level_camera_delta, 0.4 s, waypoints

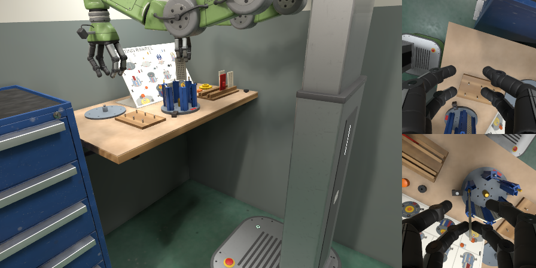R -85 156 1242, 1 100 -1, -15 -1 -99, 48, tips 18 -32 147, 18 32 147, -18 9 146, -18 -6 146. L -302 143 859, 1 100 0, -91 1 42, 38, tips 18 27 146, 18 -27 146, -18 -26 146, -18 27 147. Base. Camera 1179, -2 40 92, 100 4 0

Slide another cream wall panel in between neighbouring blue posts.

R500550500500501500501t500500500i500500500m500490496r500509496 L500500500500500500501t500500500i500500500m500500500r500500500 B500500500
